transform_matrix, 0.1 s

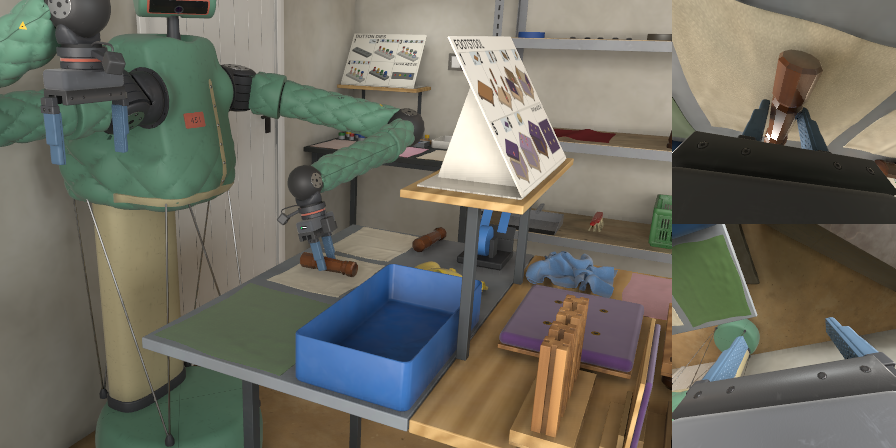R 527 -732 1205, 0 0 -100, 0 -100 0, 110. L 581 -73 826, 31 -1 -95, 3 100 0, 40. Base. Camera 1311 -1423 1385, -44 85 -28, 88 47 2
right matrix: 1.000 0.000 -0.002 0.527 0.000 -1.000 0.001 -0.732 -0.002 -0.001 -1.000 1.205; gripper: 0.110
left matrix: -0.950 0.030 0.310 0.581 0.028 1.000 -0.009 -0.073 -0.310 0.000 -0.951 0.826; gripper: 0.040
base: 0.000 0.000 0.000

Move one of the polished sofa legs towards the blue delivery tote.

right matrix: 1.000 0.000 -0.003 0.527 0.000 -1.000 0.002 -0.733 -0.003 -0.002 -1.000 1.205
left matrix: -0.950 0.037 0.309 0.580 0.036 0.999 -0.010 -0.074 -0.309 0.002 -0.951 0.824; gripper: 0.033
